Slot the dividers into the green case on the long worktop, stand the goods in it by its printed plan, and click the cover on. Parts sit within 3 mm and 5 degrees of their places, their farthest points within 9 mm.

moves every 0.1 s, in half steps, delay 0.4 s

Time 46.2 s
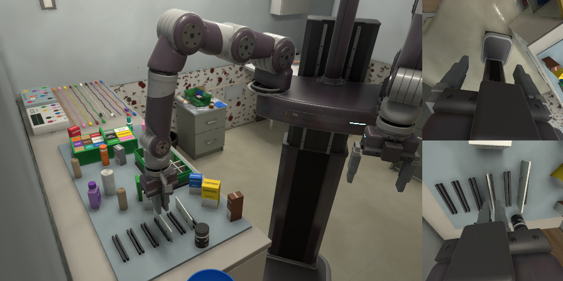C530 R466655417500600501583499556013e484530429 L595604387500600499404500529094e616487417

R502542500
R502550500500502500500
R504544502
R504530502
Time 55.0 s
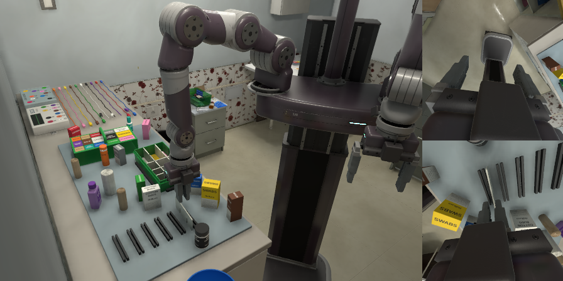C530 R482655429500600501412500452013e485527432 L595604387500600499404500529094e615487417

R500526500
R500542502
R502550502
R502544502
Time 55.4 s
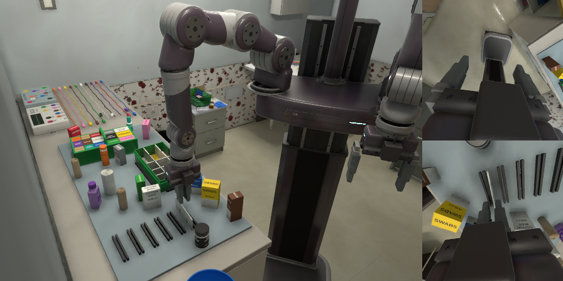C530 R482655429500600500413500451013e486527431 L595604387500600499404500529094e615487417

R502530500
R502514500
hold
hold
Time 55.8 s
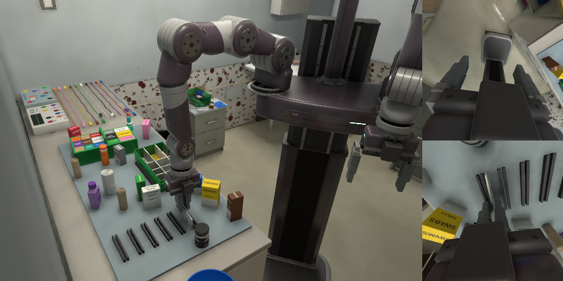C530 R481664429500600500413500451013e484535430 L595604387500600499404500529094e616487417

R502498502500500500495
hold
R502498500500500500497
hold
hold
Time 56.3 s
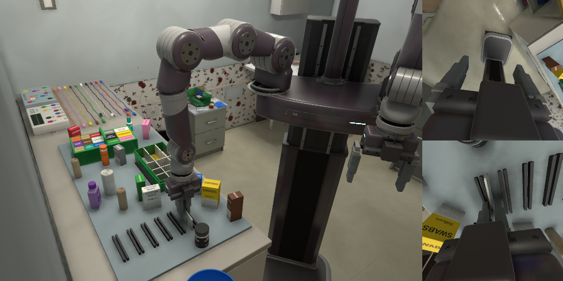C530 R481667429500600500413500451013e483540429 L595604387500600499404500529094e616487417

hold
R502496502
R502494502
R502488502
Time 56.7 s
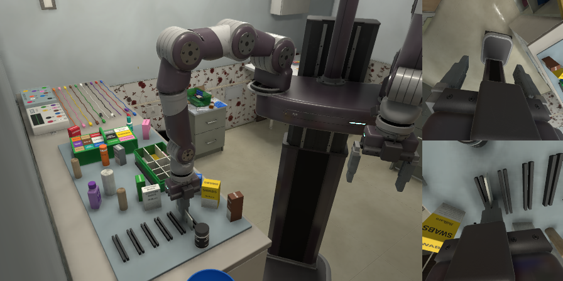C530 R481668429500600500413500451002e483540429 L595604387500600499404500529094e615487417

R502474502
R502456504
R497430514500504500500
R490412531500512500500
R476422560500528500500
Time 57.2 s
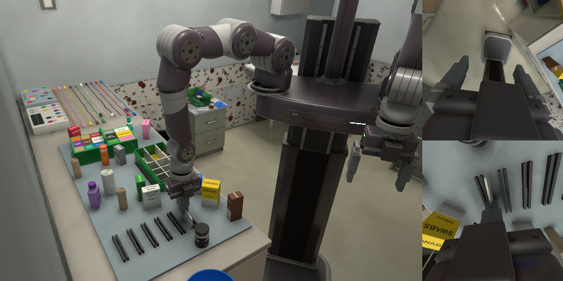C530 R481666429500600500413500451002e483539429 L594604387500600499404500529094e616487417

R464446586500544498500
R455474605500556498500
R450494613500566500500
R452506615500570500500
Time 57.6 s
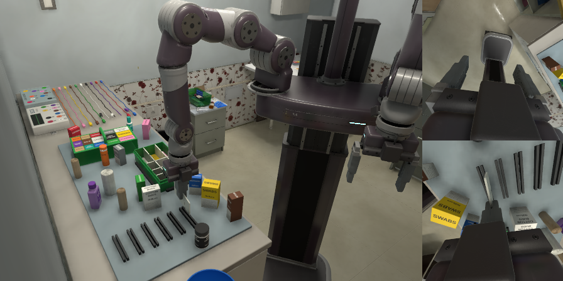C530 R479651433499600500410499456002e485526434 L595604387500600500404500529094e615487417

R454506613500572500500
R454506611500572500500
R454506609500572500500
R452506613500572500500
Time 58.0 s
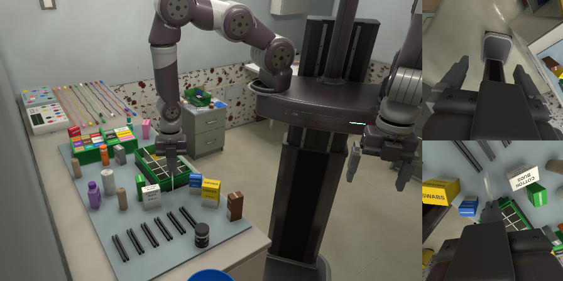C530 R470647455500600500400500496002e478519453 L594604387500600499404500529094e616487417

R452508617502572500500
R450506619502566500500
R454506611502556500500
R466504586502540502500
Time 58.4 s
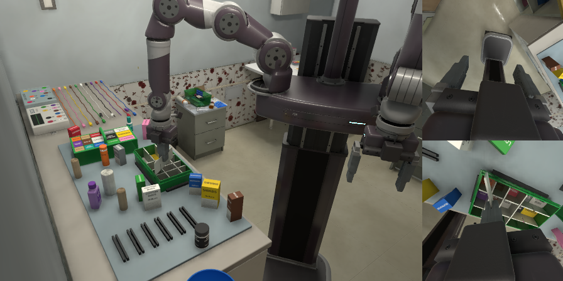C530 R460649477501600499411501546002e474522474 L595604387500600499404500529094e616487417

R478504557502524502500
R488500529
R497500510502504500500
hold
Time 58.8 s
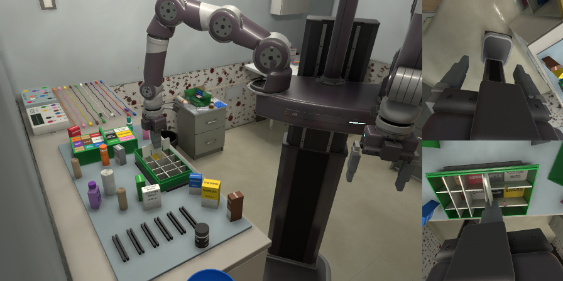C530 R451650500501600499439501579002e474526492 L595604387500600499404500529094e616487417

hold
R502506500
R504512500500500502500
R504518500
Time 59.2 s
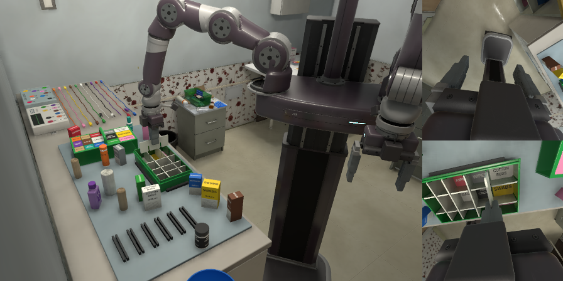C530 R449651506500600500445500583002e474528497 L595604387500600499404500529094e616487417

R502518500
R502518500
R502516500
hold
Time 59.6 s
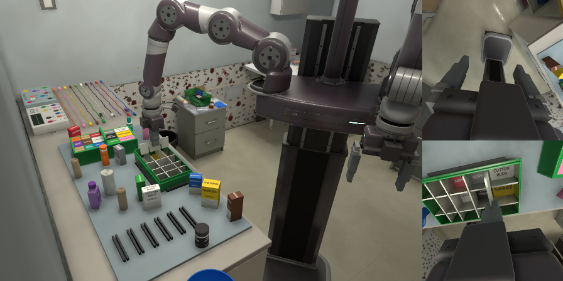C530 R449653506500600500445500583002e474529497 L595604387500600499404500529094e616487417

R502504500
hold
hold
R502516500
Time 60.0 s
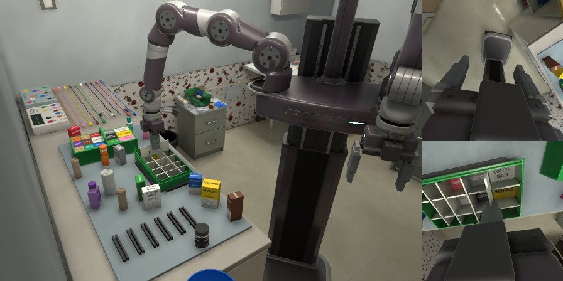C530 R449656506500600500445500583002e473533497 L595604387500600499404500529094e616487417

R502530500
R502540500
R502542500
R502534500
R502524500
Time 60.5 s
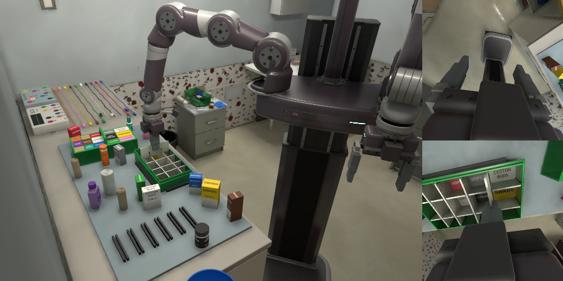C530 R449658506500600500445500583002e472534497 L595604387500600499404500529094e615487417

R502518500
R502516500
R502516500
R502514500
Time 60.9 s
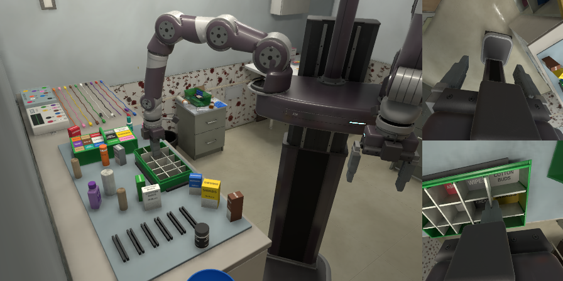C530 R449664506500600500445500583002e471540498 L595604387500600499404500529094e615487417

R502510500
hold
hold
R502504500500500500534
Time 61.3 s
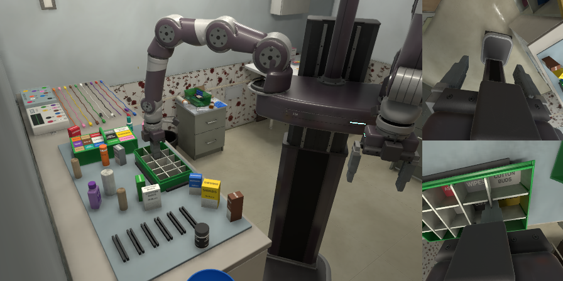C530 R449667506500600500445500583002e471543498 L595604387500600499404500529094e615487417

R502500500
R502494500
R504484500
R504470498
R500450496
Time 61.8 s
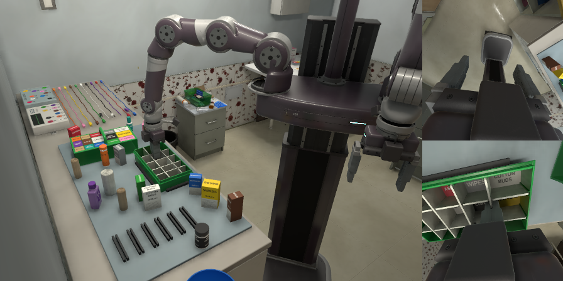C530 R449667505500600500445500583017e471543498 L595604387500600499404500529094e615487417

R495424482
R489406461
R481418427498500502500
R473444394
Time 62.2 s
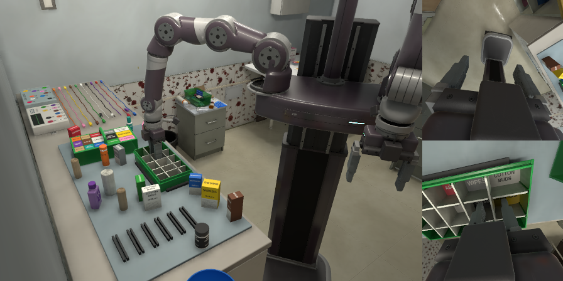C530 R449664506500600500445500583036e471540498 L595604387500600499404500529094e616487417

R467472373
R461488367498500502500
R461498365
R461498363496500504500
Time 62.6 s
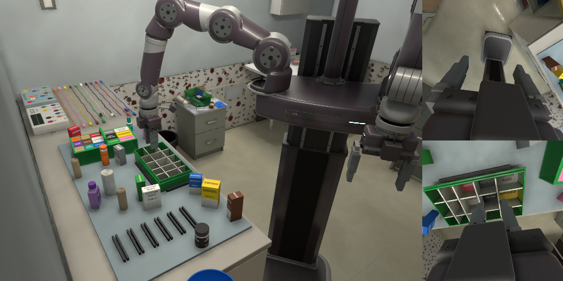C530 R446648498499600500445499583036e473526491 L595604387500600499404500529094e616487417

R461496363
R463496365496500504500
R461496365
R461496363496502504500
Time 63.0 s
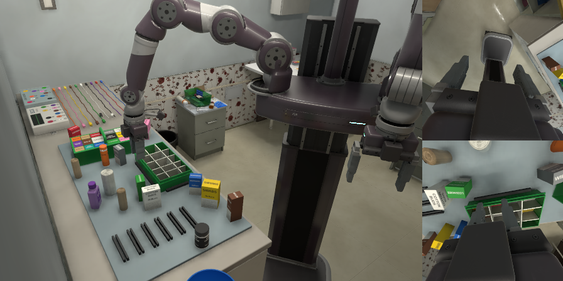C530 R438645471498600500445499583036e472525472 L594604387500600499404500529094e616487417

R463496365
R467496373496500504500
R473496402
R482498435
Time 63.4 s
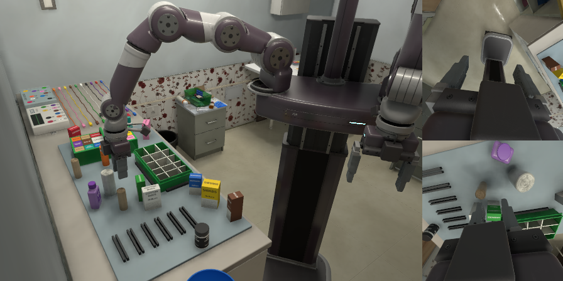C530 R429644444496600499445499584036e472531455 L595604387500600499404500529094e616487417

R492498467
hold
hold
hold
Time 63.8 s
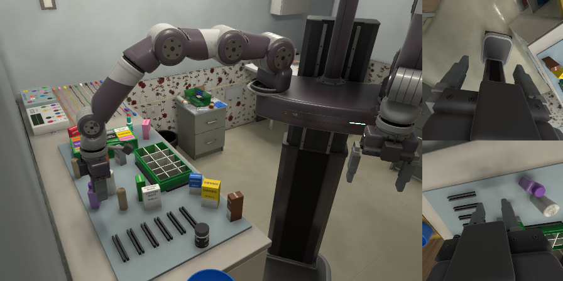C530 R422644419495600497446499584036e474542442 L594604387500600499404500529094e616487417

hold
B496496500
B490488500
B482478501
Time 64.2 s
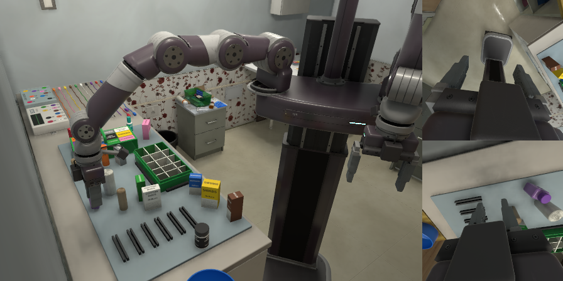C530 R420644415494600497445500584036e475545440 L595604387500600499404500529094e616487417

B475470501
B468462501
B463456501
B459452501
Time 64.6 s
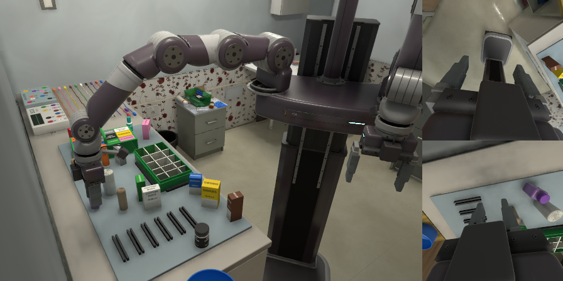C530 R420644416494600497445499584036e473545442 L594605388499600500404499529094e614487419

B457449501
B456448501
B456448501
B457449501
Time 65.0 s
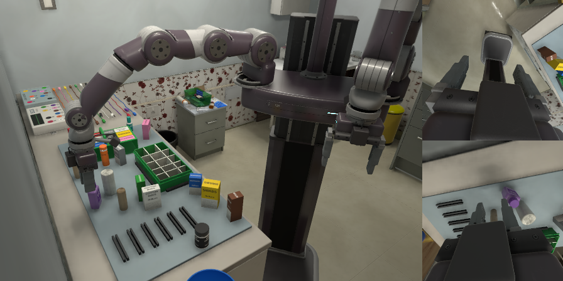C530 R409644433494600496445500584036e463544458 L583604406500600499404500529094e604487436

B460452501
B465458501
B470464501
B476472501
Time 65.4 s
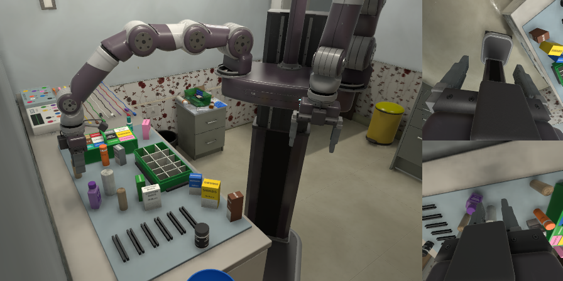C530 R393644456494600496445500583036e448545481 L568604429500600499404500529094e589487459

B483480500
B491489500
R504496496
hold
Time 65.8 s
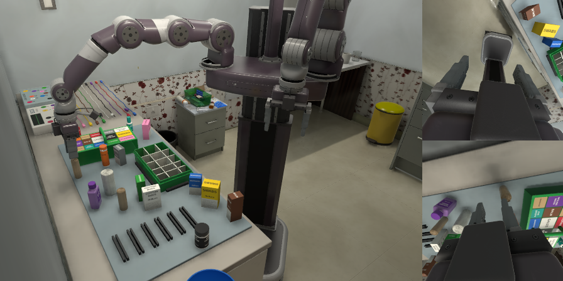C530 R380644475494600496445500583036e435544500 L555604449500600499404500528094e576487479

hold
hold
hold
hold
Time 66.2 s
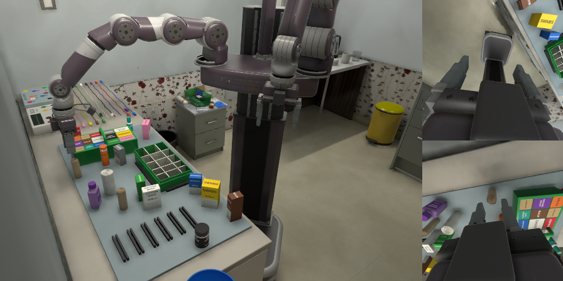C530 R377644481494600496445500583036e431544506 L551604456500600499404500528094e572487485

hold
hold
hold
hold
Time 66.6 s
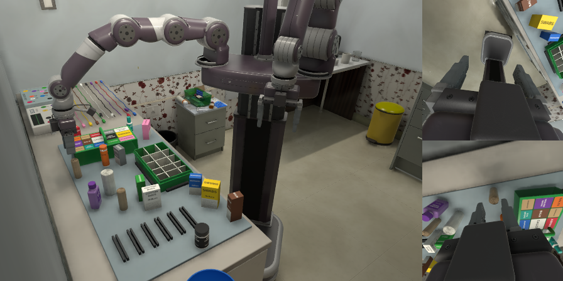C530 R377644480494600496445500583036e431545506 L551604455500600499404500528094e572487485

R506514504
R508532507
R508556505
R506568502
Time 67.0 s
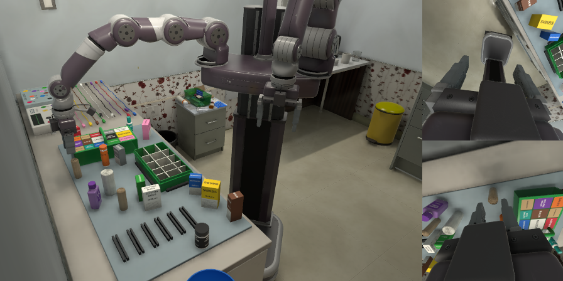C530 R377644480494600496445500583036e431545506 L551604455500600499404500528094e572487485

R506560502
R504540502
R502518502
hold
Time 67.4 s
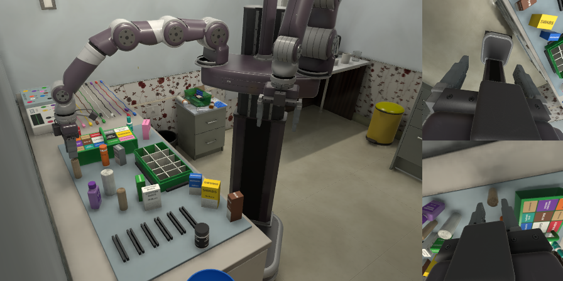C530 R378651481494600496445500583036e431550506 L551604455500600499404500528094e572487485

R502496500
hold
R502496500500502500486
hold
